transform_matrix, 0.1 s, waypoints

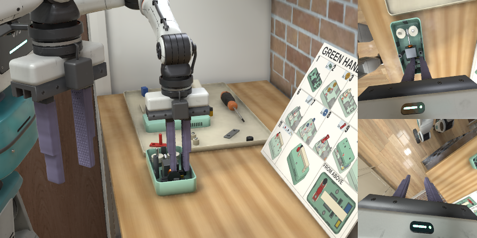R 323 -330 236, 0 0 -100, 52 85 0, 49. L 445 68 44, 0 0 -100, 97 24 0, 16. Base. Camera 529 -1031 574, -7 93 -36, 100 6 -3
right matrix: -0.853 0.523 -0.001 0.323 0.523 0.853 -0.001 -0.330 0.000 -0.001 -1.000 0.236; gripper: 0.049
left matrix: -0.237 0.972 0.003 0.445 0.972 0.237 -0.003 0.068 -0.004 0.002 -1.000 0.044; gripper: 0.016
base: 0.000 0.000 0.000

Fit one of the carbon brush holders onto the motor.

right matrix: -0.859 0.512 0.000 0.323 0.512 0.859 -0.005 -0.330 -0.003 -0.004 -1.000 0.236
left matrix: -0.245 0.969 0.000 0.446 0.969 0.245 0.000 0.070 0.000 0.000 -1.000 0.064
